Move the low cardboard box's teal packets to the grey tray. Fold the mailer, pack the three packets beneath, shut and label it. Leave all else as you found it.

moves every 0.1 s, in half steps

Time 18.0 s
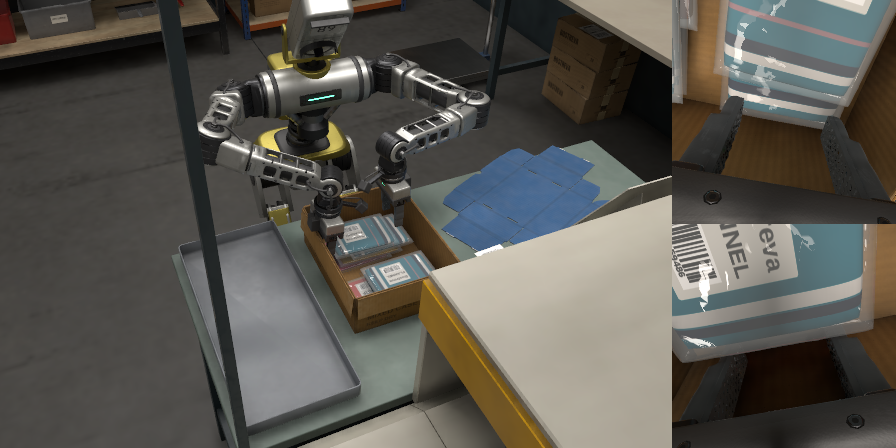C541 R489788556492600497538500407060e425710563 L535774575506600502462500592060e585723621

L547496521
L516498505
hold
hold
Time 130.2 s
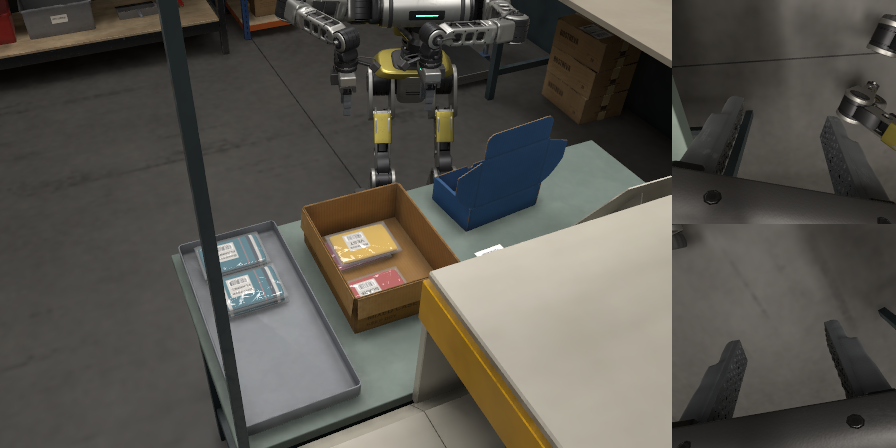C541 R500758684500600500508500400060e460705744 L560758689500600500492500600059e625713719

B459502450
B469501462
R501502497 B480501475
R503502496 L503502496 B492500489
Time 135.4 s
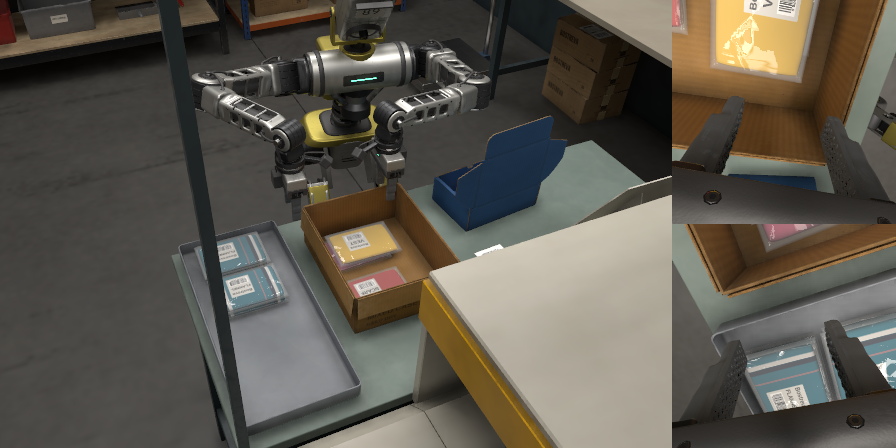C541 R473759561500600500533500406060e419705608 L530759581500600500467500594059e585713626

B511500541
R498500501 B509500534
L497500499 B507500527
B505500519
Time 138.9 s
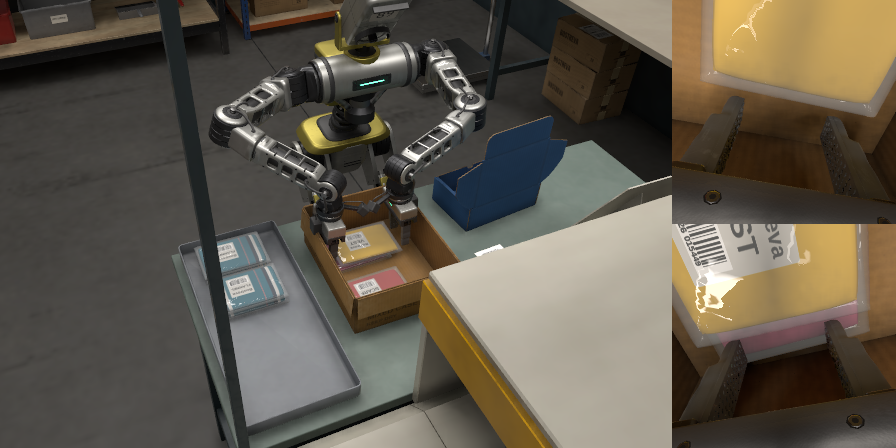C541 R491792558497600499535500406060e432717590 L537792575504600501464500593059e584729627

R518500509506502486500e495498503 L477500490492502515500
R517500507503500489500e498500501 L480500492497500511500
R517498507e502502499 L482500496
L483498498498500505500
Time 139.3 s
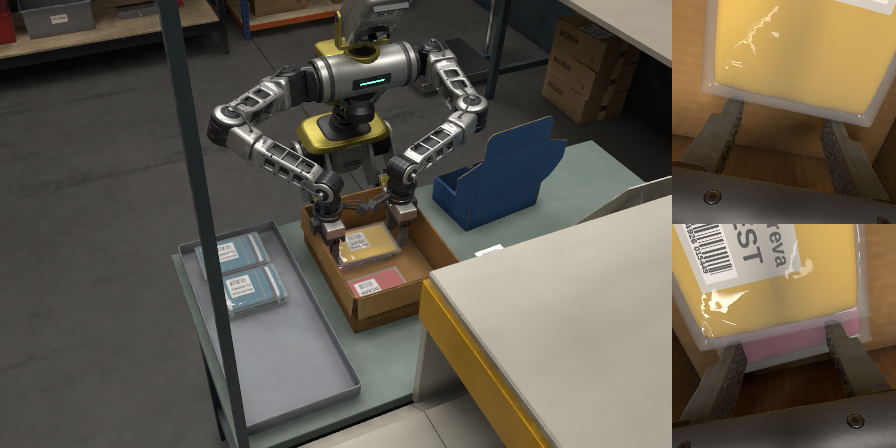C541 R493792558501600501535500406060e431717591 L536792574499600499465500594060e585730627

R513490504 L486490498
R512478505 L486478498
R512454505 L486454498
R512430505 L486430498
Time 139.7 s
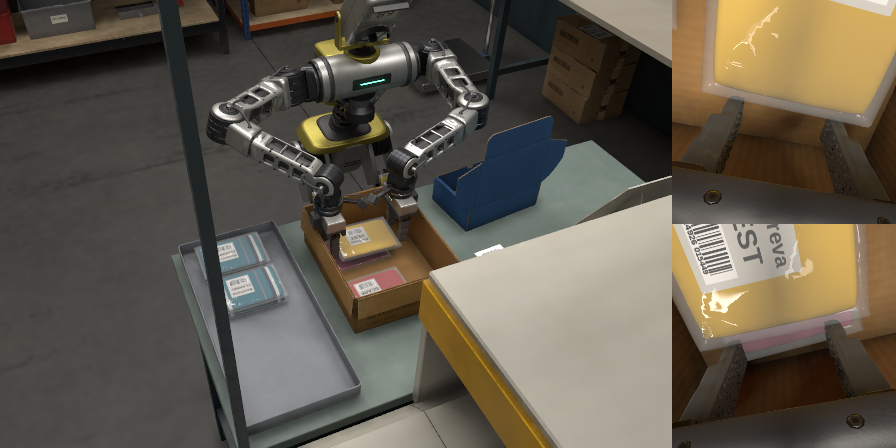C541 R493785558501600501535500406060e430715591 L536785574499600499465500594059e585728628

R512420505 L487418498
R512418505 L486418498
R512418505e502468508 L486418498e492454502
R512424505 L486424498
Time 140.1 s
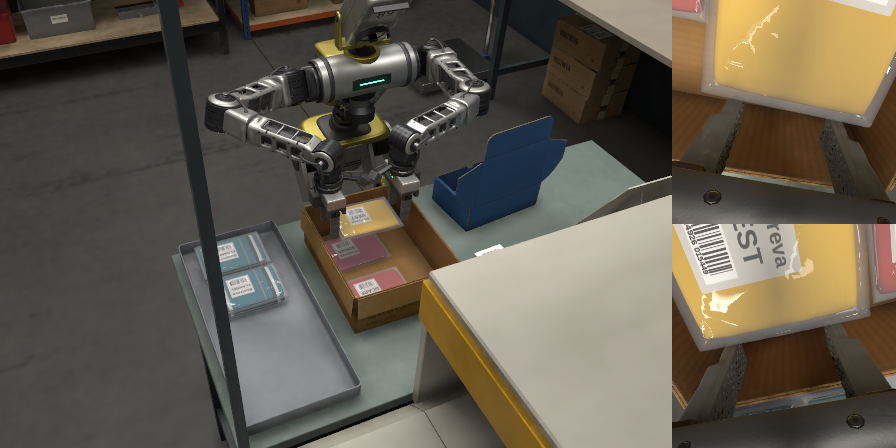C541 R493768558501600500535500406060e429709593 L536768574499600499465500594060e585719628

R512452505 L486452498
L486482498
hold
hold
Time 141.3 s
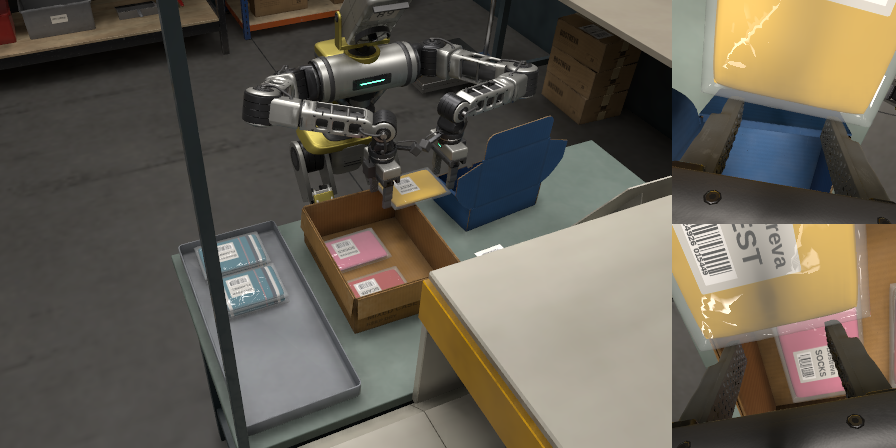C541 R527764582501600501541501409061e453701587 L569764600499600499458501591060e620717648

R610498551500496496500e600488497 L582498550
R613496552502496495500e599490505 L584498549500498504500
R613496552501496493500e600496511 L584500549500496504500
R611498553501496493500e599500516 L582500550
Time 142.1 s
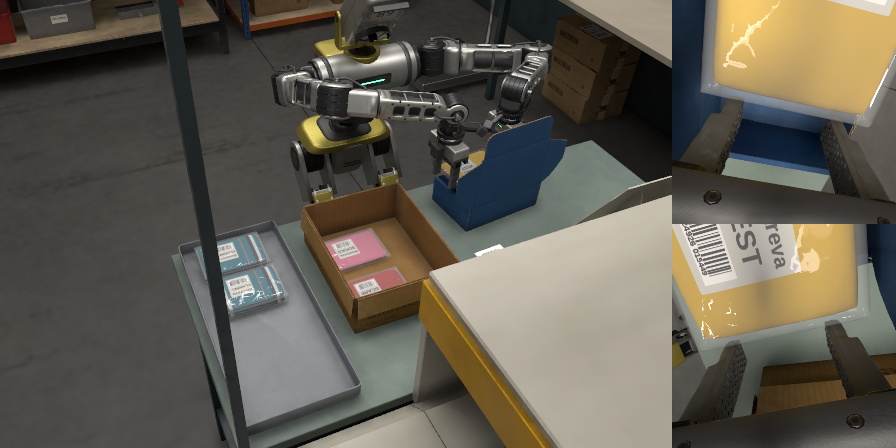C541 R570764601500600501547501412061e496701594 L611764622499600498453501588060e640722686

R593530544501498493500e581528539 L565530538500498504500
R574558534 L546560528
R547584521501500493500 L522586511499500503500
R525598509 L500598500
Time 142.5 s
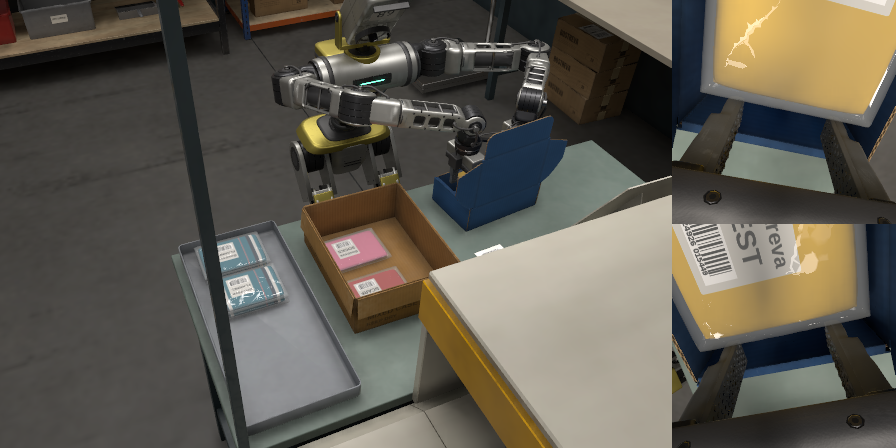C541 R581779606501600501549501413061e510709600 L621779628499600499451501587060e641726698

R514594506 L488594495
R513580507e513540502 L488580495e496514493
R511558508 L488560495
R510536506500502496500 L488540495
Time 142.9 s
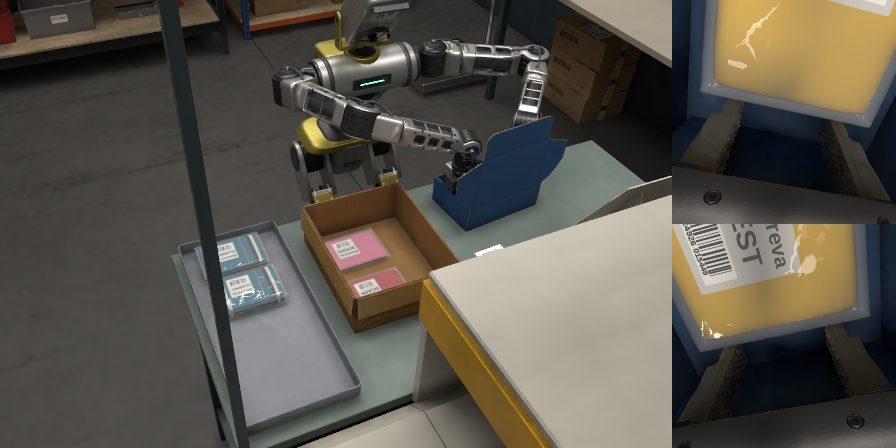C541 R581795606501600501549501413061e512719600 L622794627499600499451501587060e641730697

R506518503501502497500 L492520497499502503500
R503506501500502500500 L496506502501502502500
R497500499498502501500 L502500504502502499500
R494492497498502501500 L505494506
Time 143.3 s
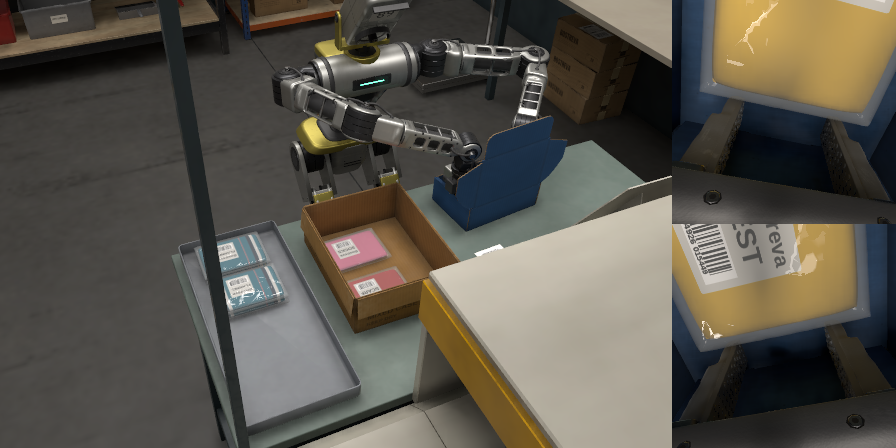C541 R581796606500600501548500412060e512720600 L622796628499600499452500588059e641731697

R493456495498500501500 L505458504502500499500
R496416497e491450500 L503418501
R500396500e489440506 L500400500
R500396500e490446507 L498400501
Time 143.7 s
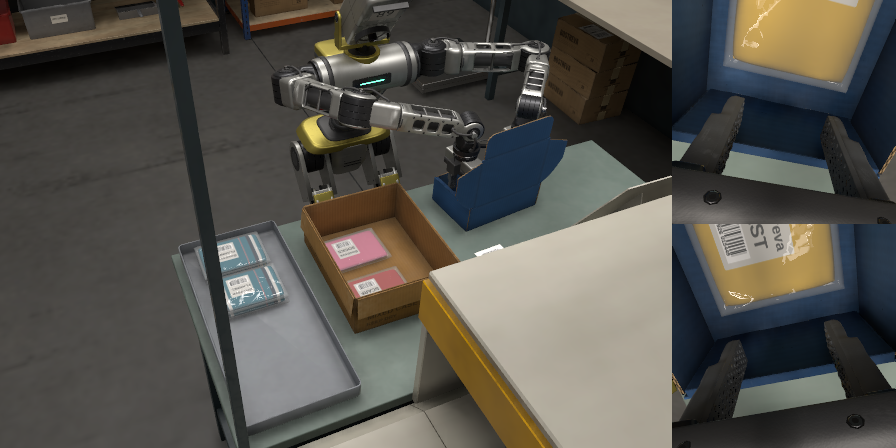C541 R580778605500600500548500412060e510711600 L622778628500600500452500588059e641727698

R491400496e484450504 L494402497
R477408487500502500500 L484408490
R449440470 L456436476
R423474457501504502500 L428468461
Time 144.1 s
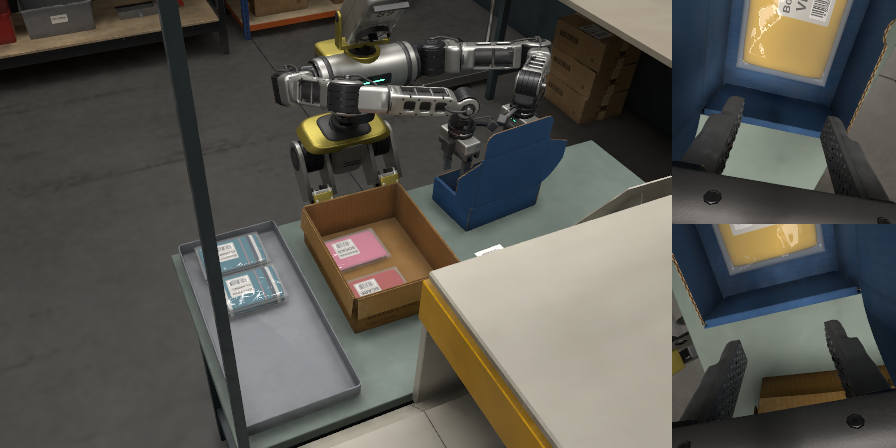C541 R572761601500600500547500412060e502701598 L616761625500600500452500587059e641722693

R411492450e414482461 L414490452
R408498449500504500500e410484466 L412498451
R408500449500504500500e408492471 L412500451
R408500449501504502500e411498476 L412500451
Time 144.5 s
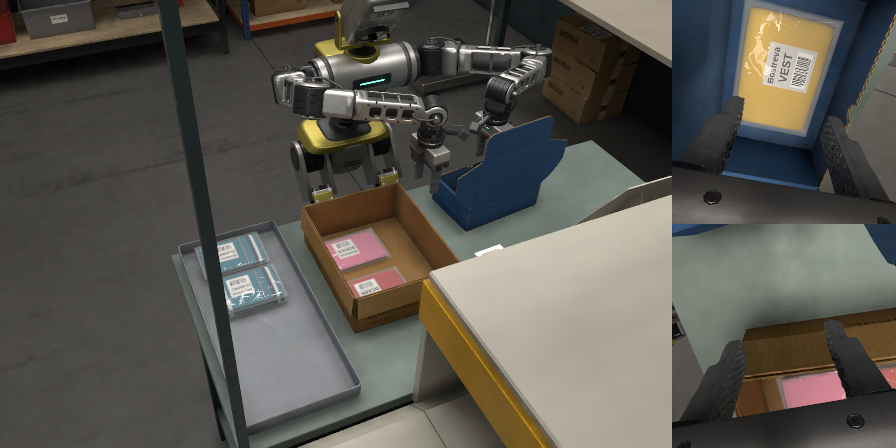C541 R552761589500600500544500410060e482698590 L596761614500600500452500588059e636719675

R408500449501504502500e412502483 L412500451
R409500451e410504488 L412500451e457484421
R409500451500504500500e413506493 L412500451
R408498449e416506499 L412498451
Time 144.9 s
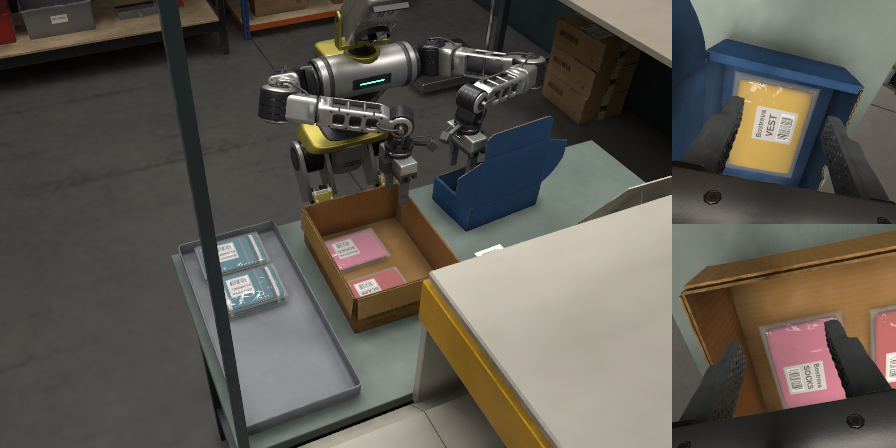C541 R532761578501600500542500409060e462699587 L576760603500600500452500587059e627716657

R408500449499504503500e419510504 L412500453
R409500451499504503500e423512508 L412500451
R409500451500504500500e425514512 L413500450
R411502450500504500500e430516514 L413498450499502498500
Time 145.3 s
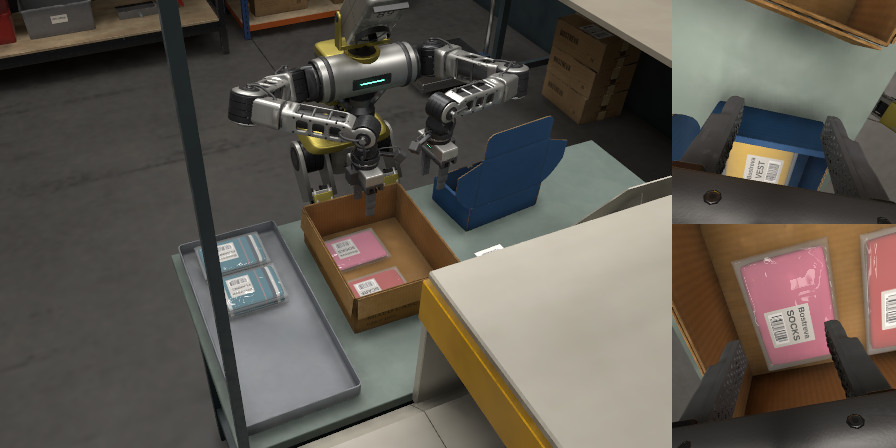C541 R511761567501600500539500408060e444702589 L557760592500600501452499588059e612714642

R423526457e445522511 L419500445503506492500
R439554464 L426502440504510487500
R467580479500498500500 L434510438507514483500
R491596491500496500500 L445524443509516482500
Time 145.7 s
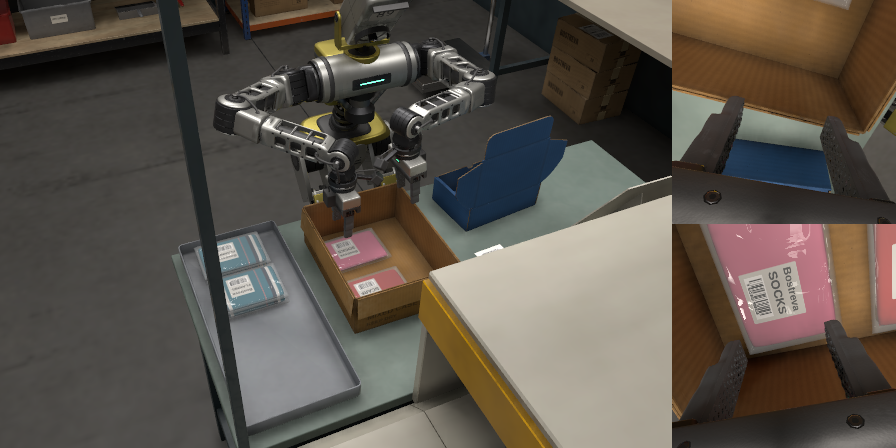C541 R500774561500600500540500408060e435708590 L540762580511599505459500591059e588713630

R501596497 L473556465505510488500
R502588499e511526490 L498586488
R501568502 L513600500
R504544503 L515594503e517544498
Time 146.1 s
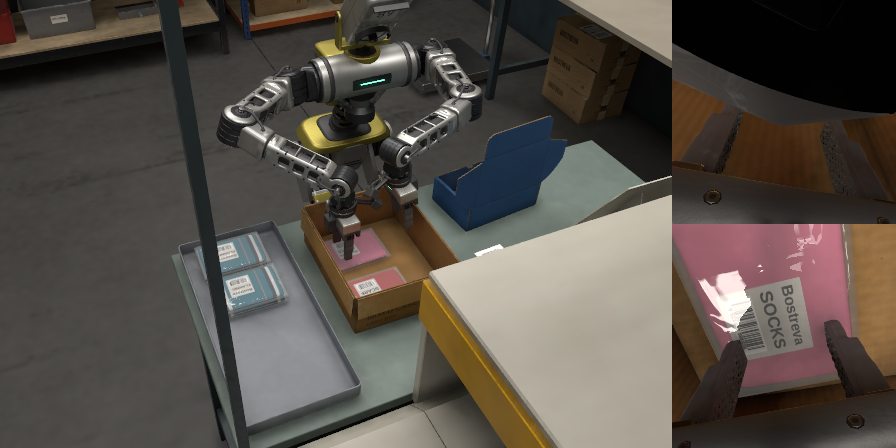C541 R501791561500600500540500409060e437715588 L540780577514599506462500592059e580722627

R515522508 L508558503e513520502
R529508512 Le505504502
R532506513
R527506513 L500500500
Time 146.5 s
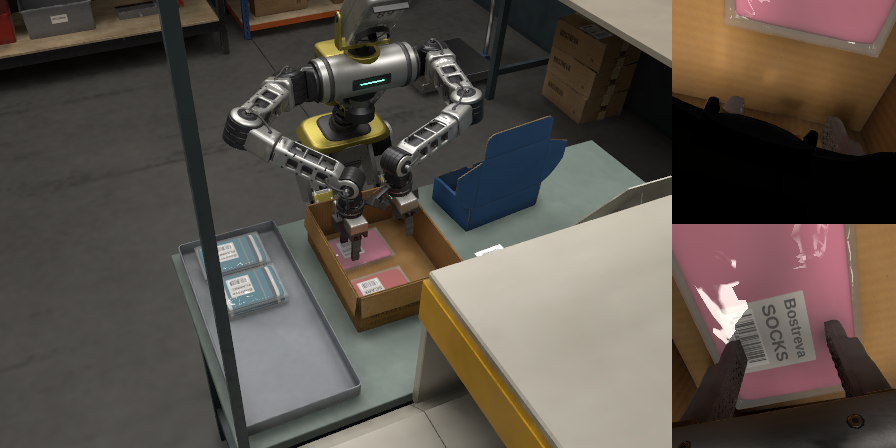C541 R506792563500600500540500408060e441716587 L540785577514599506462500592059e581724627

R522506511
R517502507
R500480500498500505500
R479458491495502512500
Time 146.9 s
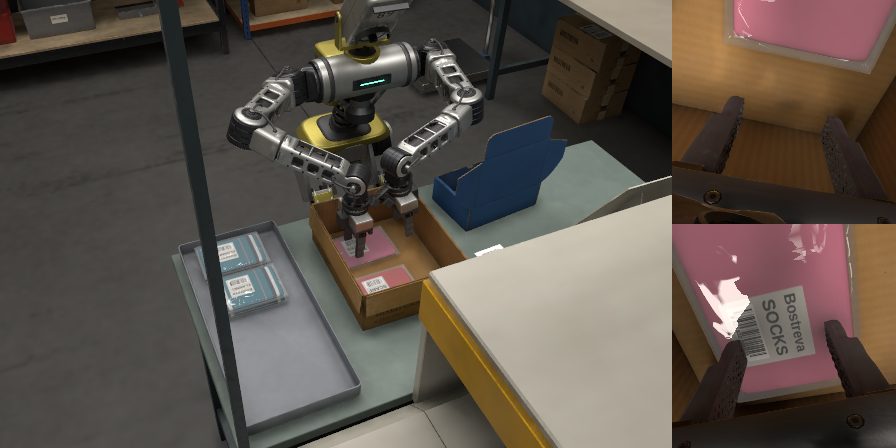C541 R507790563497600499540500408060e443715586 L540785577514599506462500592059e581725627

R454460481493502513500
R435482475495502512500e472484512
R429494472495502512500
R434494473495502512500
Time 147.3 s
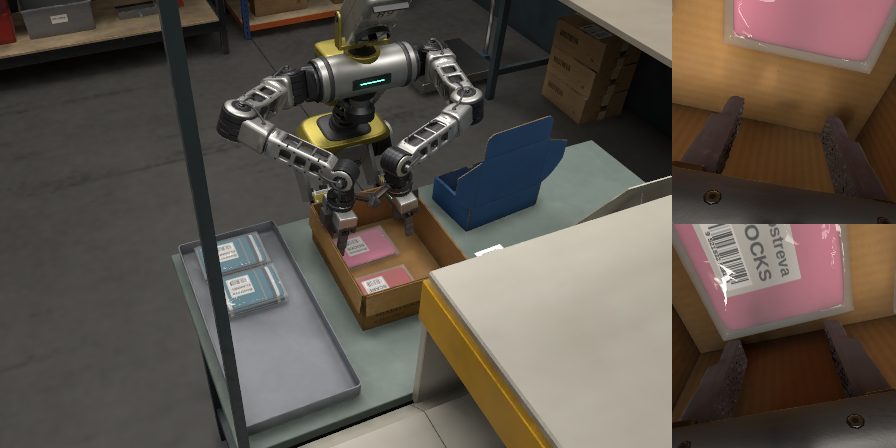C541 R494785558488599495538500408060e438712589 L540785577514599506462500592059e581724627

R458496484497502508500
hold
hold
hold
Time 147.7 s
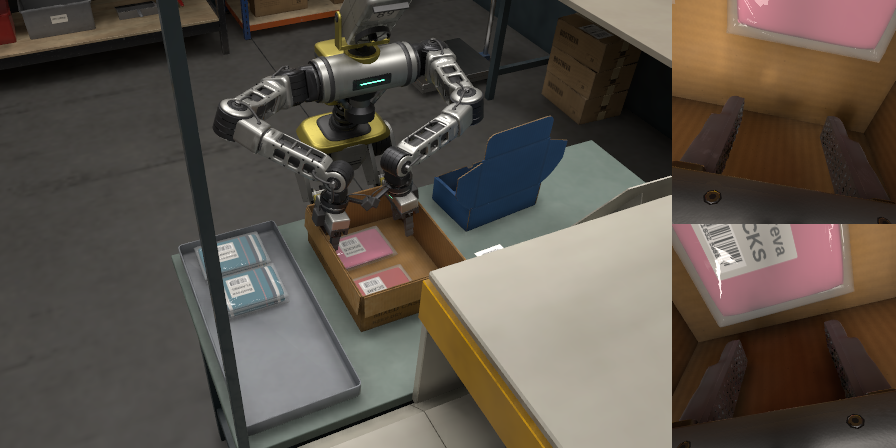C541 R490785557486599494538500407060e435712590 L540785577514599506462500592059e581724627

R503526501 L510526506
R508550503500498500500 L522550511
R508550503 L522550511500498500500
R506536503500498500500 L514536509
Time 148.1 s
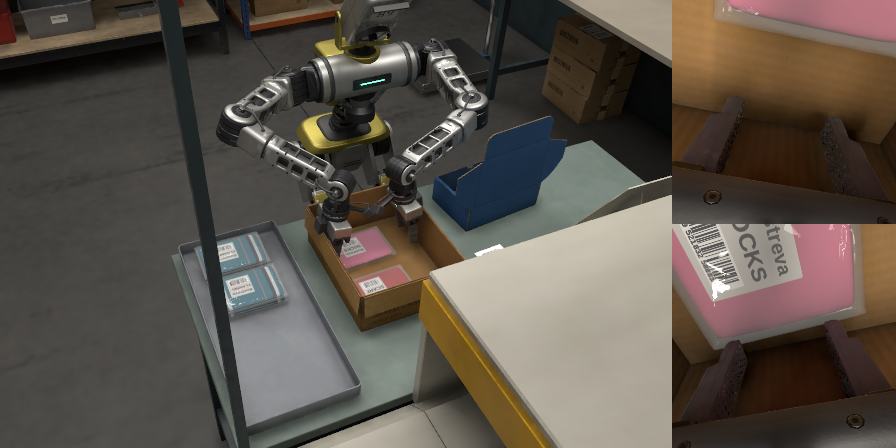C541 R491792557485599494539500408061e437715588 L544794579515599506461500592059e585728627

R511528503503498492500 L495520503497498508500
R519526506507498483500 L482510491495498516500
R520526508508498480500 L476504488492498520500
R521526509508498480500 L474502489491498518500
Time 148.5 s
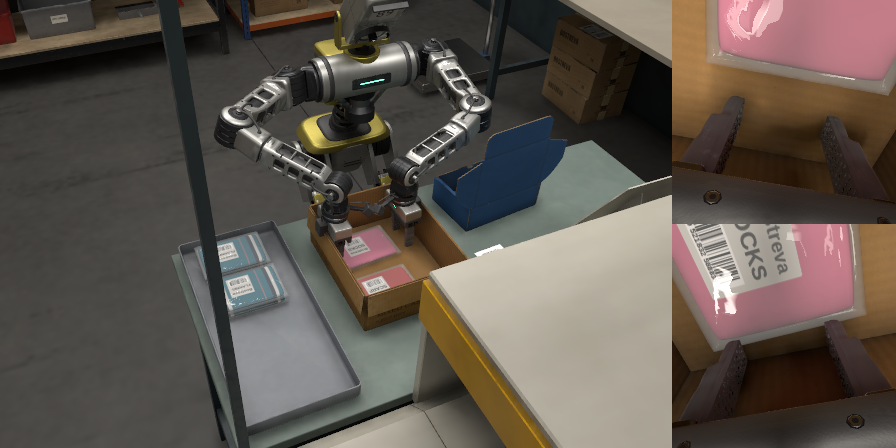C541 R495793558496600499541501409060e435717588 L540796578503600501460500591059e588731628

R522526511505498484500 L478500489494498514500
R519524510502500490500 L481500490497500511500
R507524505499502494500e500500500 L487500493
R510522506500500496500
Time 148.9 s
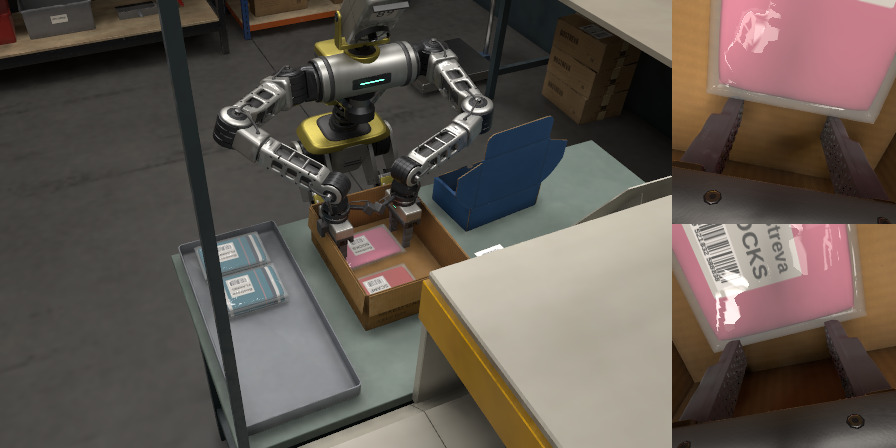C541 R497793559501600502540501409060e435717589 L538796577498600499458500591060e589733629

R510516506 L487492498
R508502507 L487478498
R510470506 L487448498
R507432505 L490420498
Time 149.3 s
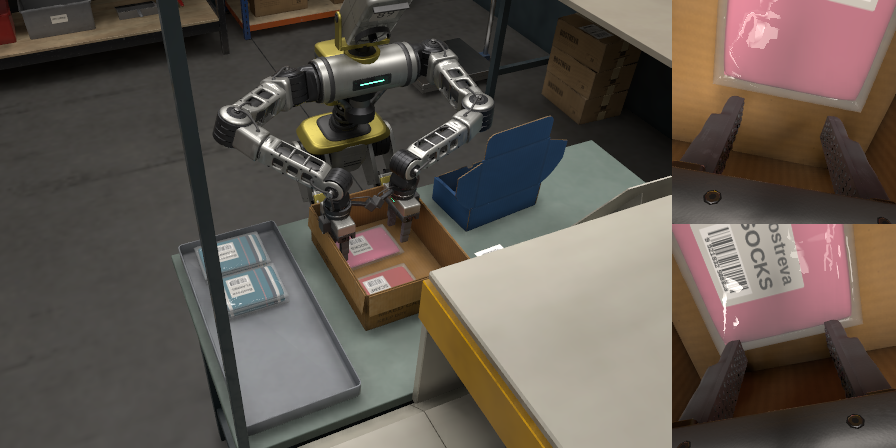C541 R498788559502600502541501409060e434716589 L537788577497600499459500591059e589730629

R500410500 L500410500e504448503
R500408500 L500410500e499444503
R502410499 L500410500
R500416500 L500416500
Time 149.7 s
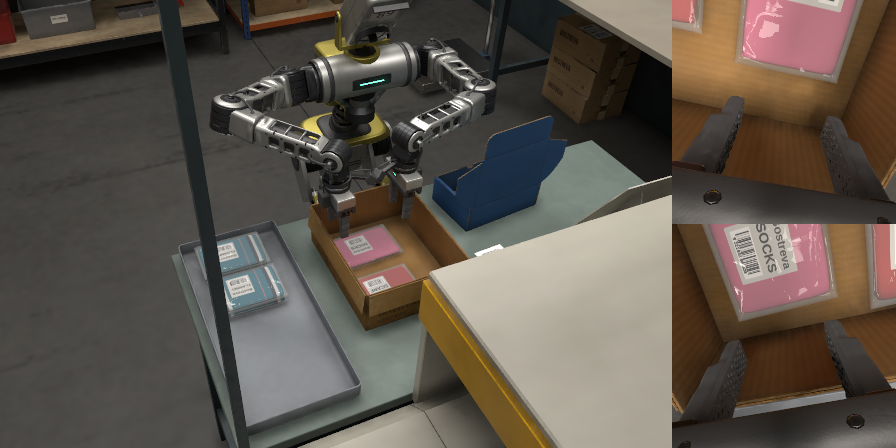C541 R498768559503600501541500409060e432709591 L537768577497600499459500591059e589719629

R500448500 L500450500
hold
L499500498
R500502500
hold
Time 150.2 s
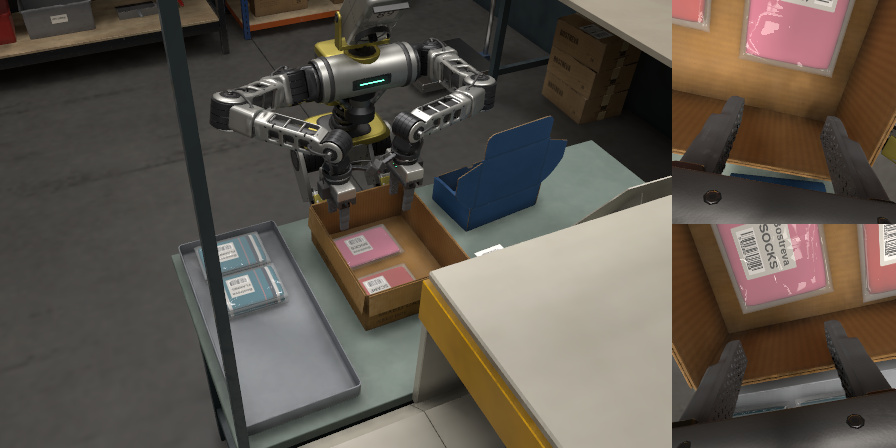C541 R498764560503600501541500409060e433707592 L537764577497600499459500591059e588716629

hold
L502502499
R500502500
L500502500
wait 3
R521534509498498501500e516500492 L520530508506500486500
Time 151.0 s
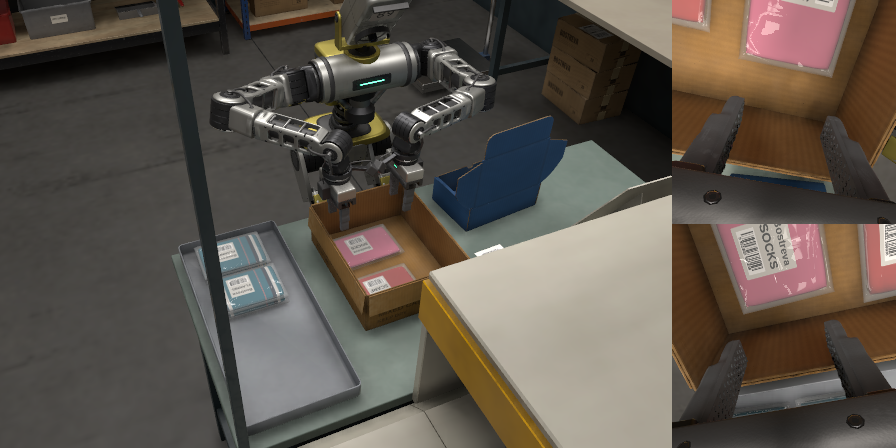C541 R498764560503600501541500409060e432707592 L537764577497600499459500591059e588716629

R543566518497498504500 L539560514512502471500
R549580520497496504500 L539582514509502475500
R542580516499496503500 L531590511506502486500
R529578512 L521594509503500494500
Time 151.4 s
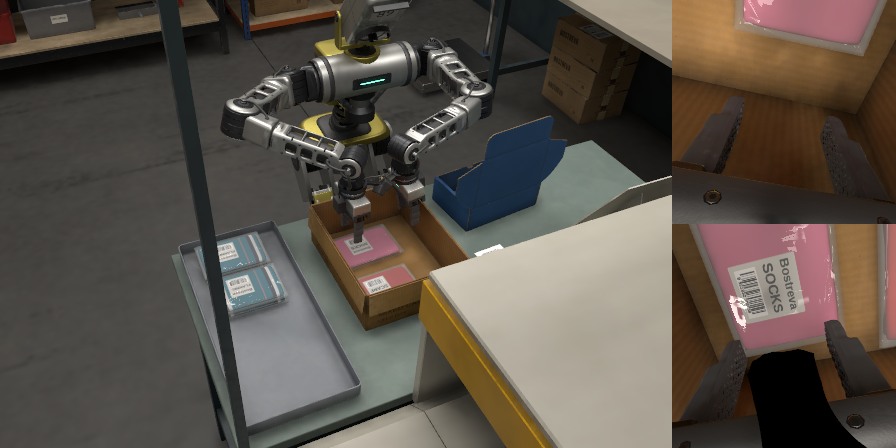C541 R507780563500600500543500410060e441711587 L544780580513599506461500592059e587722628

R514572506e520522490 L514590506e507542501
R504556503 L511572503e505530502
R503538501 L508548503
R513520504 L503524501
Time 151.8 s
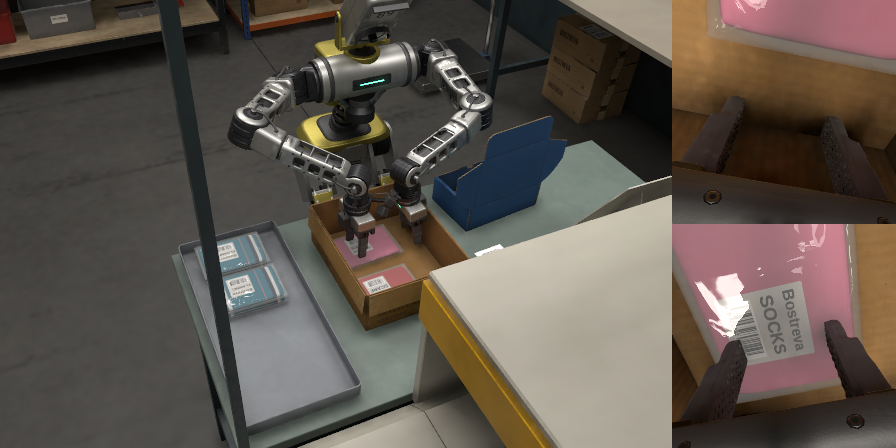C541 R510792564500600500543500410060e444715586 L547796580514599506460500592059e588730628

R523510510 L500510500
R526508511
R521510509
R510508506
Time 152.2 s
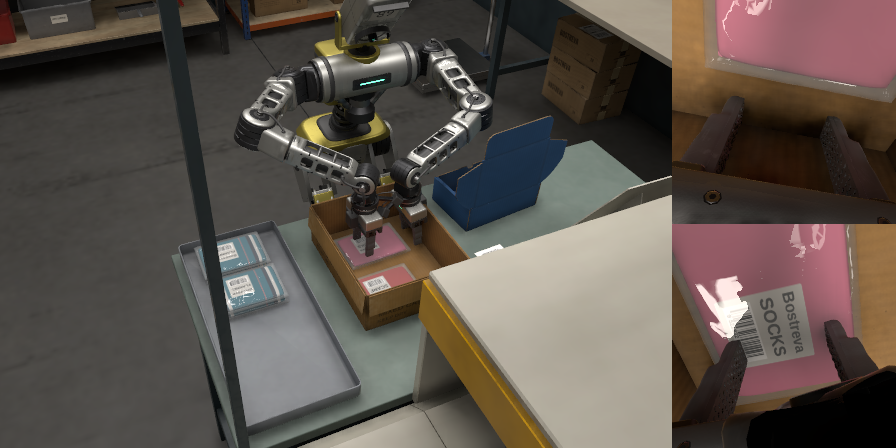C541 R515792566500600500543500410060e448716584 L547796580514599506460500592059e588730628

R500504500498500501500
R488482495497502506500
R474460489495504512500
R453462479495504512500 L500504500
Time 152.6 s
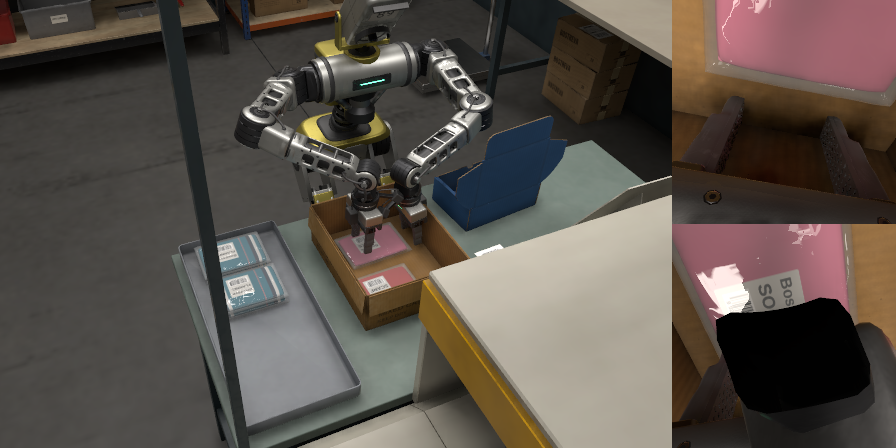C541 R512788565495600498542500409060e448713585 L547796580514599506460500592059e589730628

R433482472495502512500e464484512 L500498500
R425492469495502512500e462488513
R433492472495504512500e468490512
R459496483e481496507
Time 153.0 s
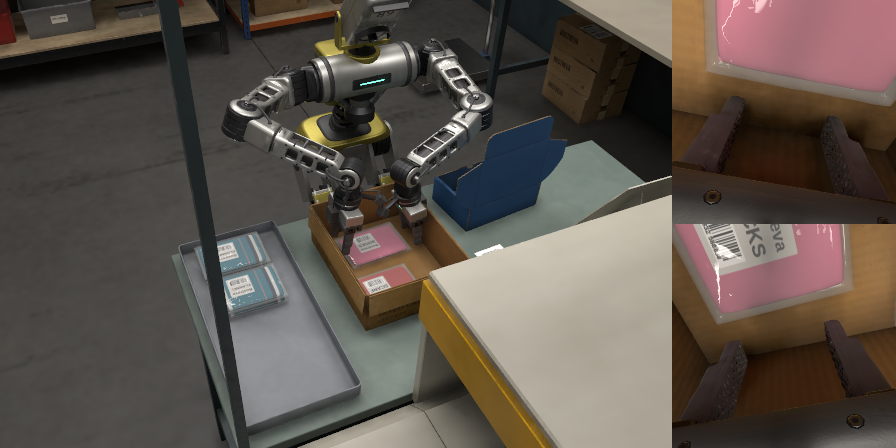C541 R497785559487599494540500408060e440711588 L547796580514599506460500592059e589730628

R485500492e490502503
R497500499498500501500
hold
hold
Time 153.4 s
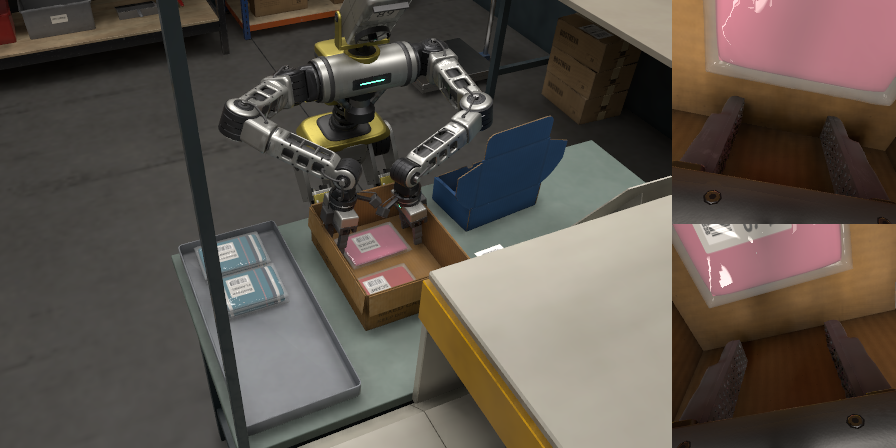C541 R495785558486599493539500408060e439711588 L547796580514599506460500592059e589729628

R497526499
R494550497 L498498501
R491550496
R496536497502498499500 L497500499
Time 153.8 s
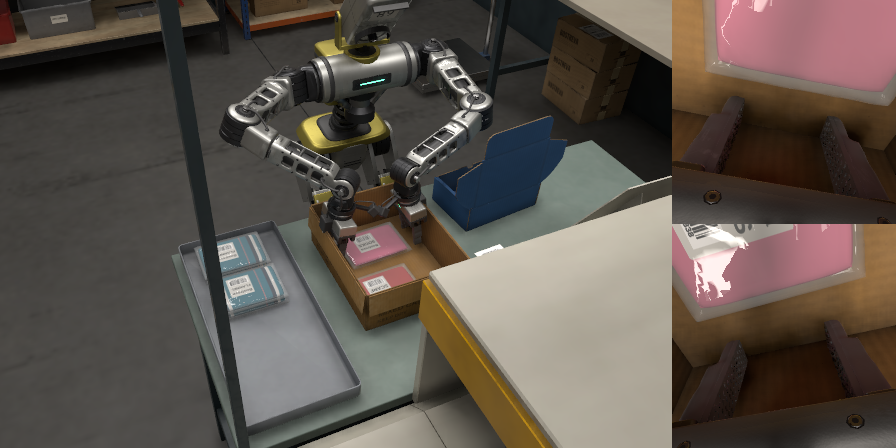C541 R494793558486599494539500408060e439714587 L546795581514599506460500592059e589729628

R507520501503496494500 L490502498497498508500
R521508505506496486500 L482502496494498514500
R524502508508496480500 L481502494491496518500
R524502508508496480500 L481502494491496518500
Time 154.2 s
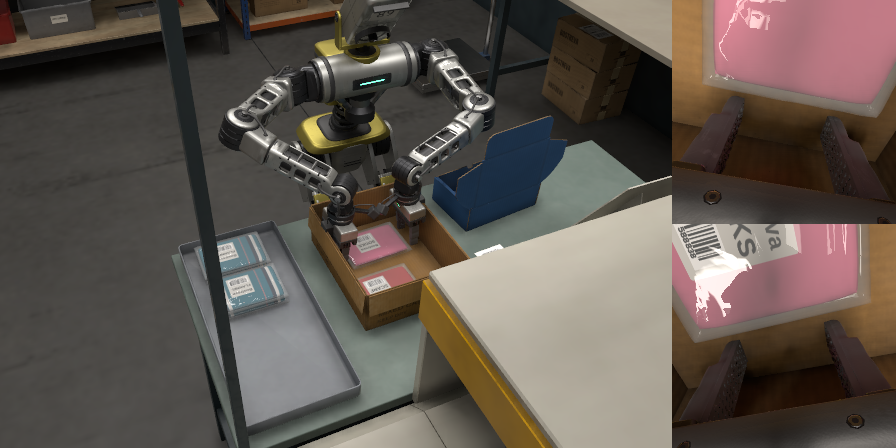C541 R497796559495600498542500409060e438717587 L543796580505600502459500591059e591731629

R523502509506498486500 L481500494494498514500
R521500509506500490500e502500499 L483500493496500509500
R518500509 L483500493497500506500
R515498508 L484498495
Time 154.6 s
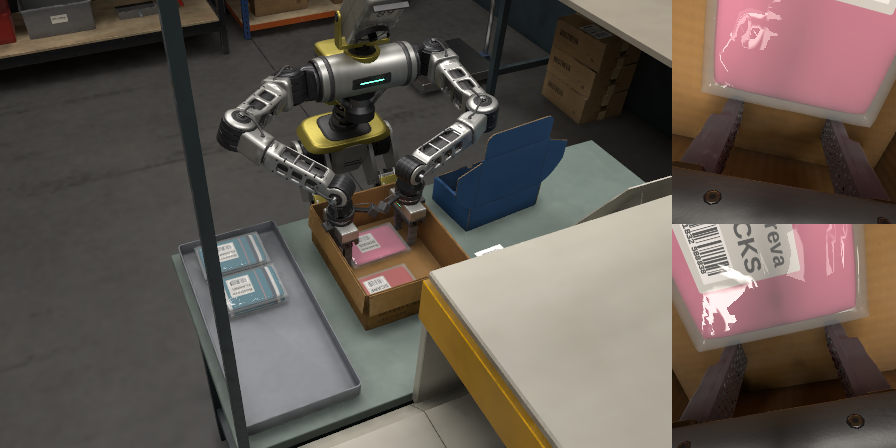C541 R500796560502600501542500409060e437718588 L541796579499600499457500590060e593732630

R513492507 L487492496
R510480506 L487480498
R509448504 L490448498
R508420503 L492420497
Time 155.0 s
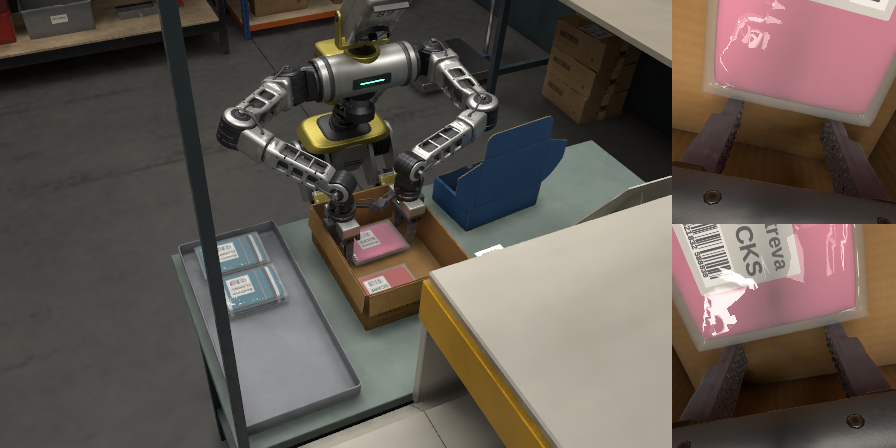C541 R501791560502600501543500410060e437716588 L541791579499600499457500590059e593729630

R506408503e492464511 L493408499
R506408503e495460512 L493408499e499450503
R506406503e497464511 L493408499e495448503
R506412503e498468510 L493412499
